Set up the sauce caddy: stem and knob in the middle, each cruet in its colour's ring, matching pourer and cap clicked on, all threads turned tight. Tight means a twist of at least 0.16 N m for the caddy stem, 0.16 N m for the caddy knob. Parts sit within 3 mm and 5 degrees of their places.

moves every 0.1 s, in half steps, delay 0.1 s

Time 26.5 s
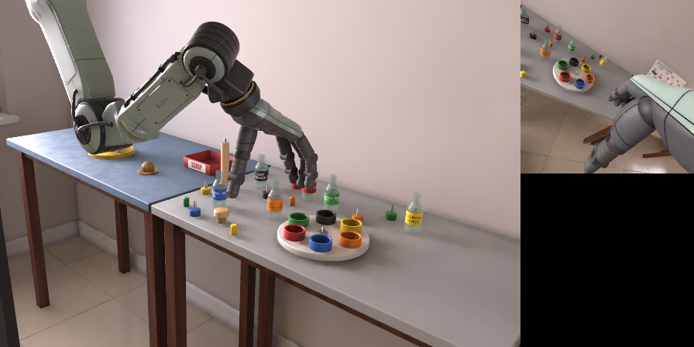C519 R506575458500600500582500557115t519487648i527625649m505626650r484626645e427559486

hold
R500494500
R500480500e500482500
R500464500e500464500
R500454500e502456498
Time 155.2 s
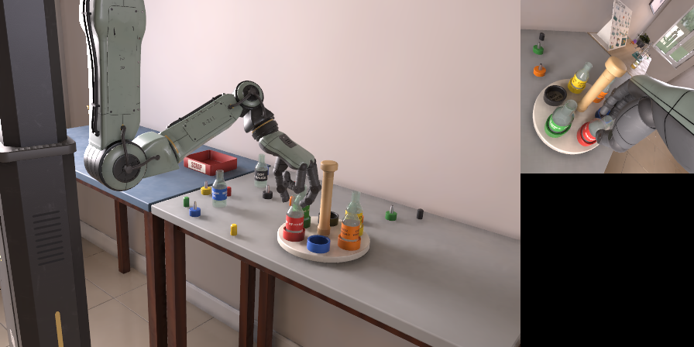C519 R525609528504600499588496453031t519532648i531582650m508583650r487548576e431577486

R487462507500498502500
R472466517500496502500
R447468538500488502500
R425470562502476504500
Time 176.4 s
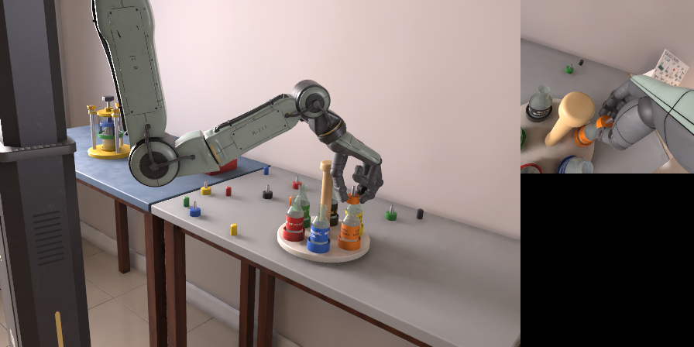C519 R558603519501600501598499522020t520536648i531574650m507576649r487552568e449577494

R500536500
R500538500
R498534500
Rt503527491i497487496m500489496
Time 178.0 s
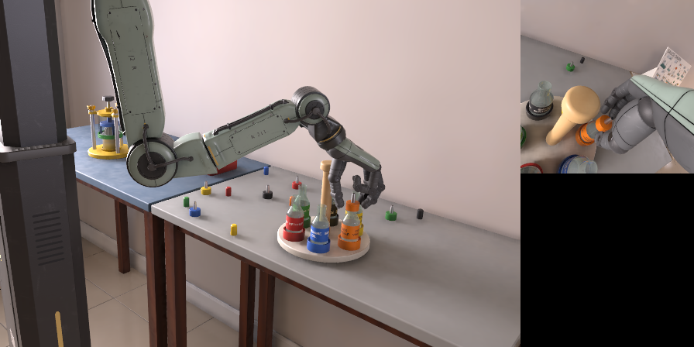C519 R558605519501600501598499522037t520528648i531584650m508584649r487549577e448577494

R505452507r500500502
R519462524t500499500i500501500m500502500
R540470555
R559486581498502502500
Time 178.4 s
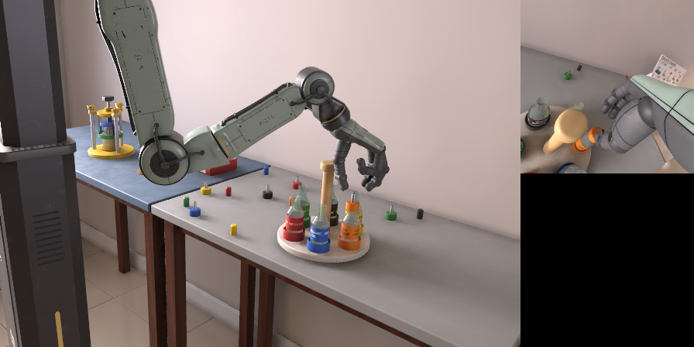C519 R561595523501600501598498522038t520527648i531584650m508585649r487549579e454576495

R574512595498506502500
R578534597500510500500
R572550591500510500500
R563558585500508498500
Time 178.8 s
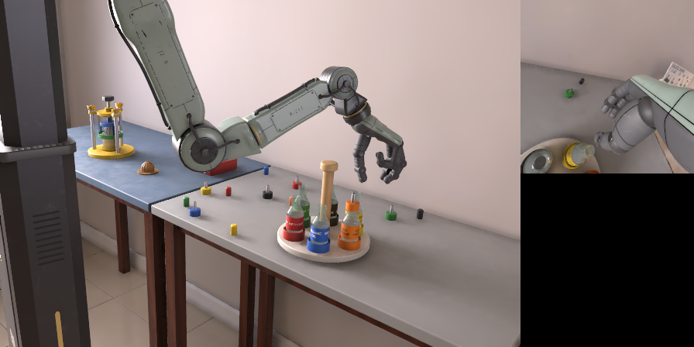C519 R577599543499600500599501516039t520527648i531585650m508586649r487549580e470571503

R556560579500506498500
R550558574500504498500
R545554567502502496500
R540552559
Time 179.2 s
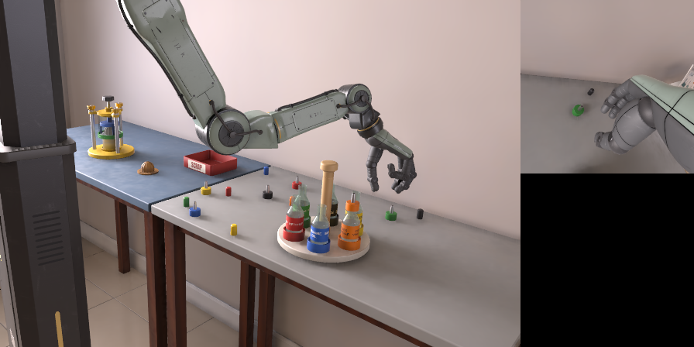C519 R589612560499600499599501512039t520527648i531585650m508586649r487549580e482565513

R536550554
R529544544
R519536532
R508522515
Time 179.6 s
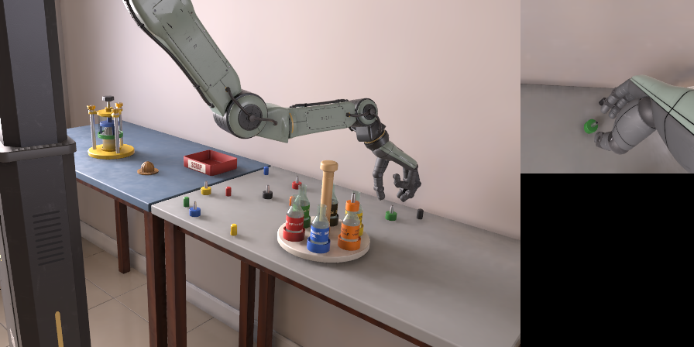C519 R596622572499600500599501512039t520527648i531585650m508586649r487549580e491557521

R502508502
hold
R500502498500500500500
hold
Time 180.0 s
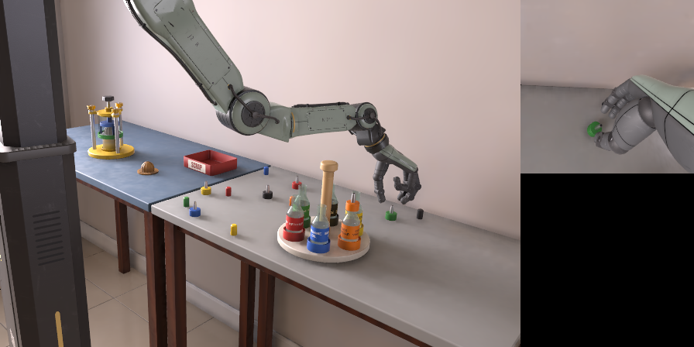C519 R597624573500600500599500512039t520527648i531585650m508586649r487549580e493556523

R500500500
hold
R500502500
R500516500
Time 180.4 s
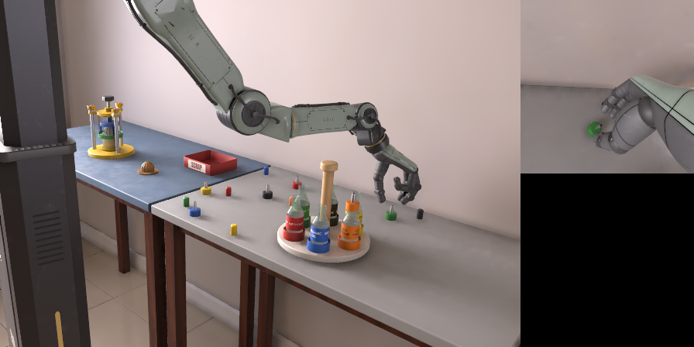C519 R597624573500600500599500512039t520527648i531585650m508586649r487549580e493556523

R500530500t500501500i500499500
R502538502t500504500i500495500m500496500
R502538502
R500532500t500504500i500495500m500496500
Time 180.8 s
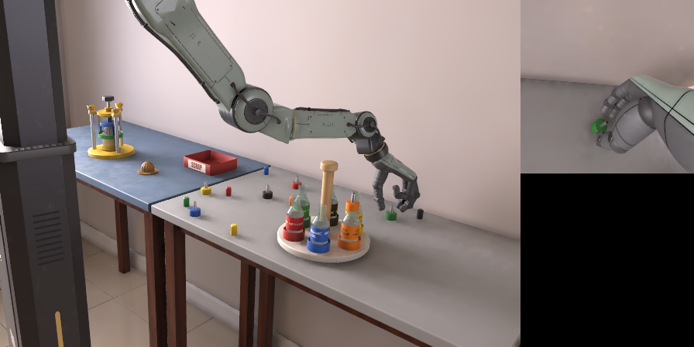C519 R597631573500600500599500512035t520529648i531582650m508584649r487549580e494555523

R498524498t500503500i500495500m500496500
Rt500503500i500495500m500496500
R500502500t500503500i500495500m500496500
Rt500499500i500495500m500496500
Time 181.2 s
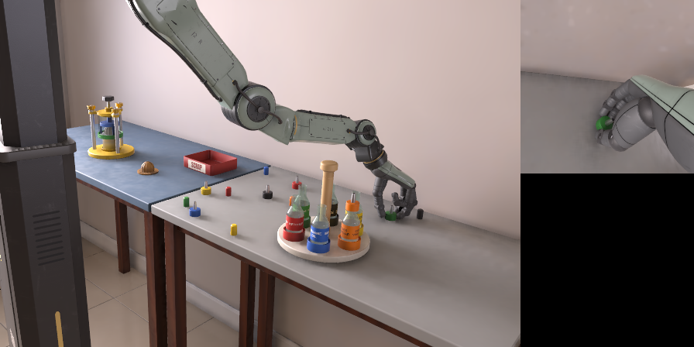C519 R597635573500600500599500512026t520532649i531576650m508579649r487549580e496553524

Rt500504499i499498499m500499499
Rt501518495i498492497m500493497r500500498
Rt503532489i498487495m499488495r500500496
Rt504535487i498484494m499485494
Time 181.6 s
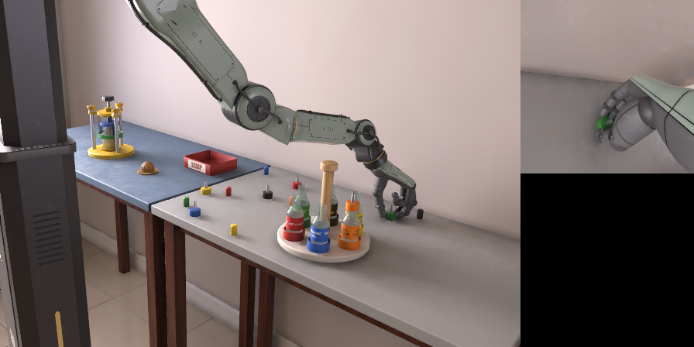C519 R597635573500600500599500512022t520534648i531574650m508577649r487549578e496553524

Ri497483494m499484494r500500496
R500498500t503532488m500483493r500500497
R498478500i497483494r500500497
R496454500r500501497
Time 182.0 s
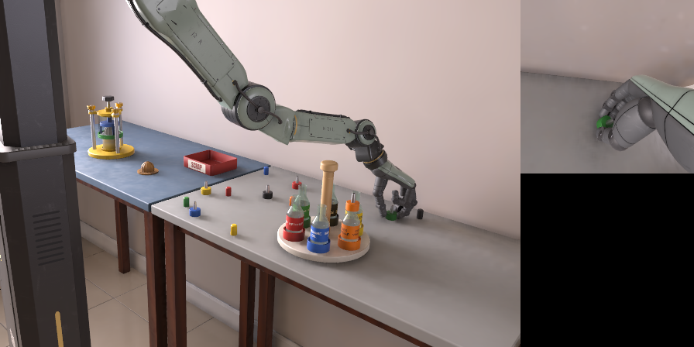C519 R597634573500600500599500512020t520536648i531574649m508577649r487549574e496553524

R486440496500500498500
R477434493500496498500r500501497
R467436492500494498500
R453444489500492498500t503533487r500501497
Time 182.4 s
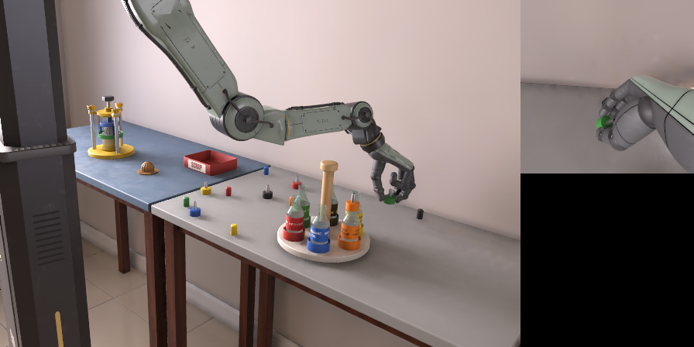C519 R593621572502600501599498514020t520536648i531573649m508577649r487550570e489559521

R439454487500490500500
R429460484500486500500
R417462483500480500500
R408464480500474502500
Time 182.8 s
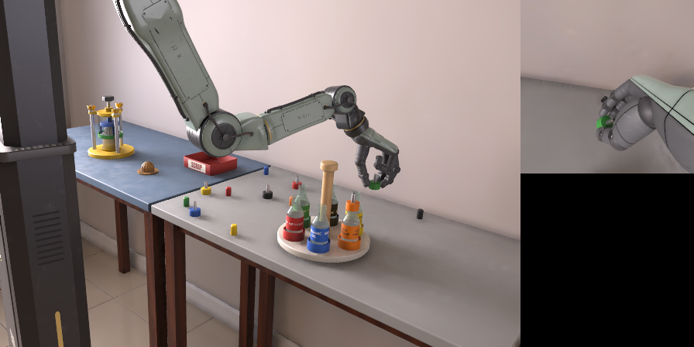C519 R579610569504600501597496523020t520536648i531573649m508577649r487551568e478567515

R398464477500466502500
R390464472500458502500
R388468461500454502500
R389476449500452502500
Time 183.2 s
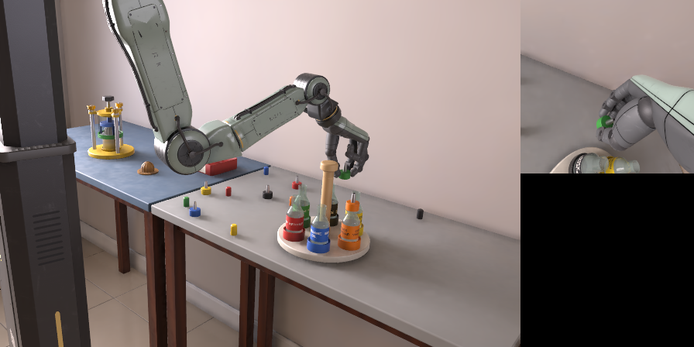C519 R557602563504600502587496549020t520536648i531573649m508577649r487551568e461574505

R396486440500454504500
R407496435498460504500
R430506446498472502500
R456514463500484502500
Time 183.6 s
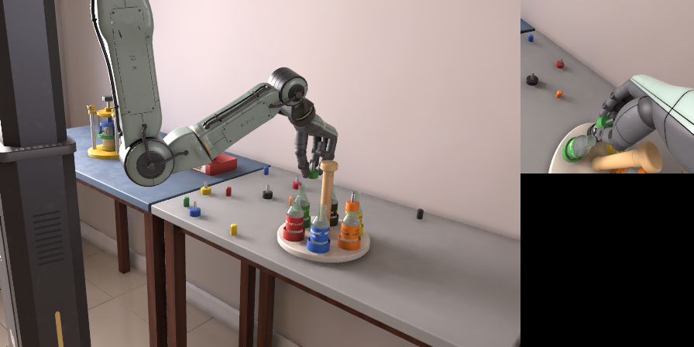C519 R535599550503600503568496573020t520536648i531573649m508577649r487551568e445577495

R480512482500492504500
R495506493
hold
hold
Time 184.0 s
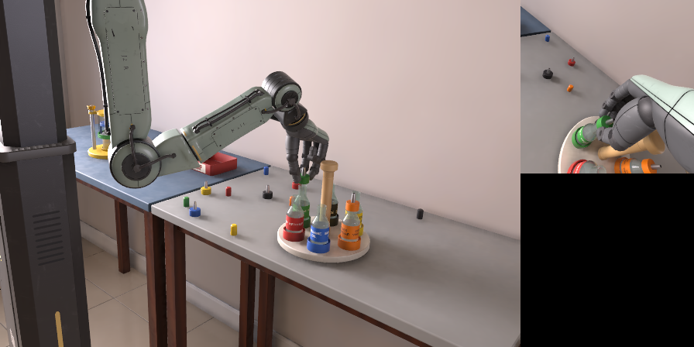C519 R530601546502600503564497577020t520536648i531573649m508577649r487551568e439577492

R498506504492500497500
R497514508489498493500
R497522506493498493500
R498528502496500498500
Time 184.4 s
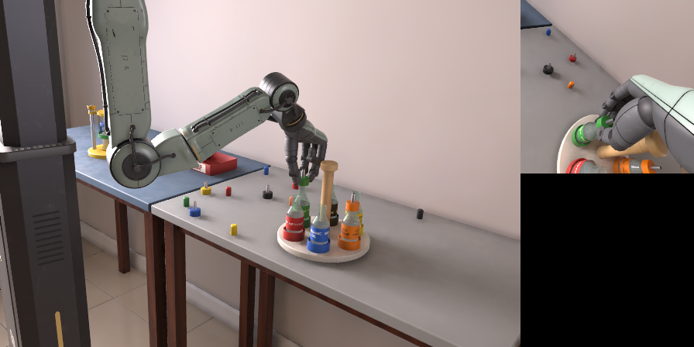C519 R530603547505600498563499578020t520536648i531573649m508577649r487551568e439577492

R500536500
R500540500
R498532498
Rt501524492i498492497m499487495r500501500
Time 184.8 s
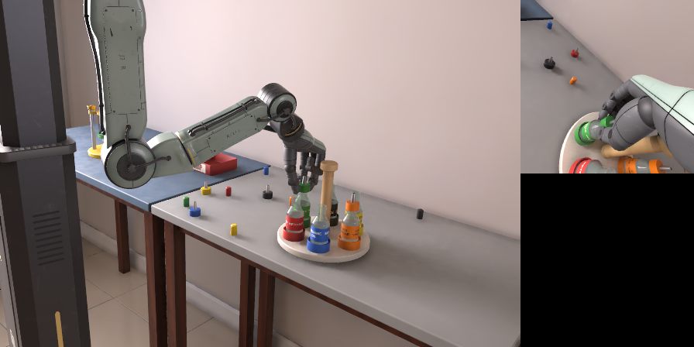C519 R530609547506600497563499577014t521539647i530565647m508579649r487551568e436577491

R502496500t498501500i501507503m500494498
R500470500t499482505i502513503m501514505r500498505
R498474500t499479505i501516503m501517505r500497508
R500490500t499482503i501515502m500514503r500497508
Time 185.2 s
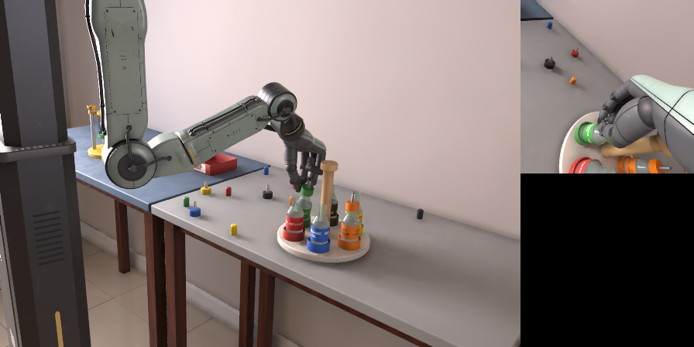C519 R530607547506600496563499577014t521541647i531573649m508575648r487550571e436577491

Rm500507501r500499506
Ri500504500m500502500r500500504
hold
hold
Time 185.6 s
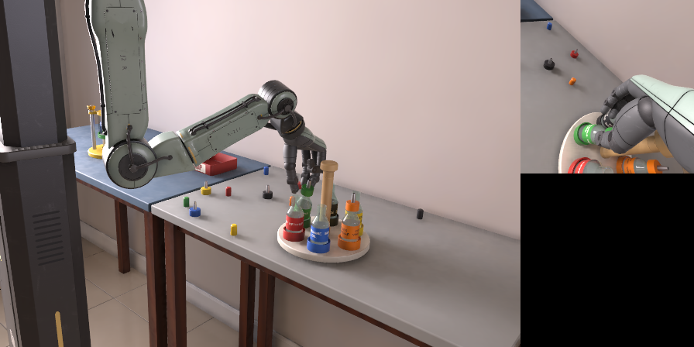C519 R530607547505600496563499577037t520528649i531584650m508585650r487548578e437577491

R498474500r500500501
R500452500
R500456502
R497472508
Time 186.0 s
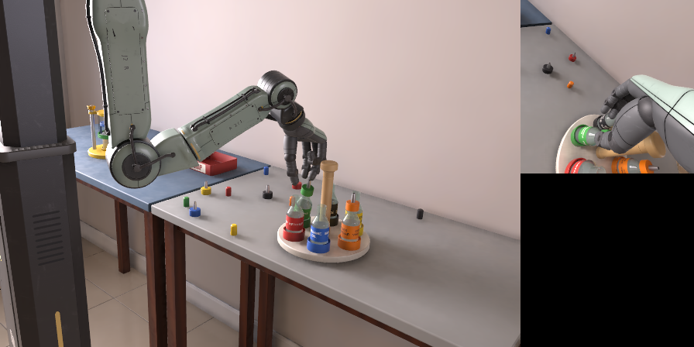C519 R530600547506600497563499577038t520528649i531584650m508585650r487548580e438577492

R485490527
R472508549502498502500t500499500i500501500m500501500
R463524576
R459534598504498504500
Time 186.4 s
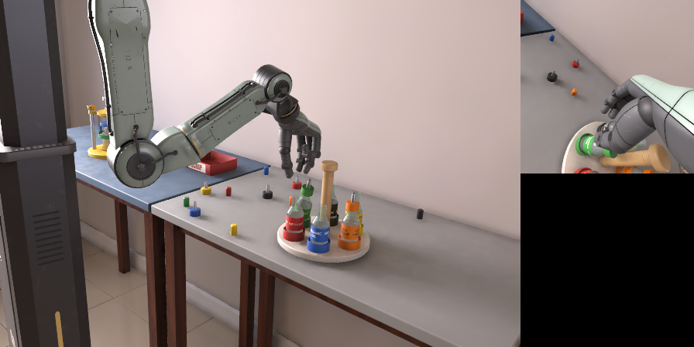C519 R526600555505600497563499578039t520527649i531585650m508585650r487548580e439577493

R462534610505500507500
R469534615505500507500
R473542614504498504500
R472550610
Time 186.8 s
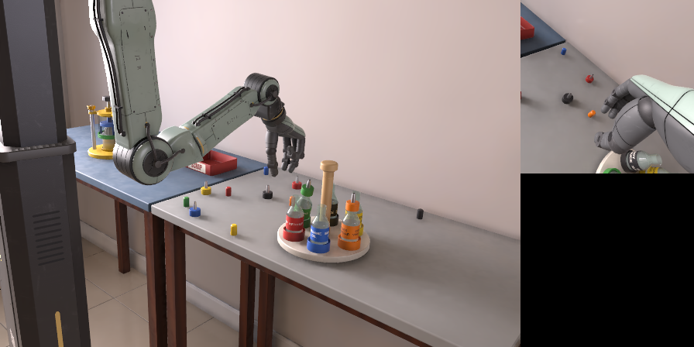C519 R518608579500600499562501578040t520527649i531585650m508586650r487548580e443577496

R470558603504498500500
R472560593
R476550570502498500500
R485538545
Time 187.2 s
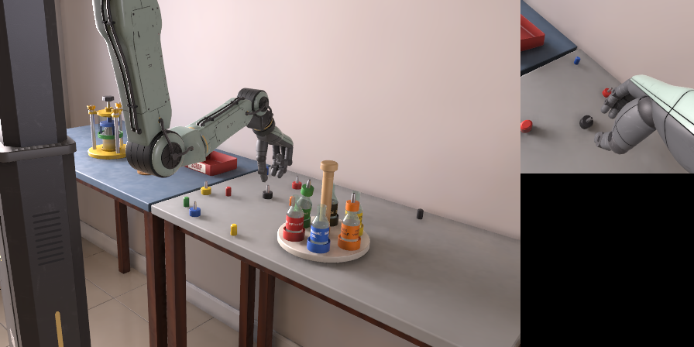C519 R511620601500600499561501579040t520527649i531585650m508586650r487548580e447576505

R494520519
R500506504
hold
hold
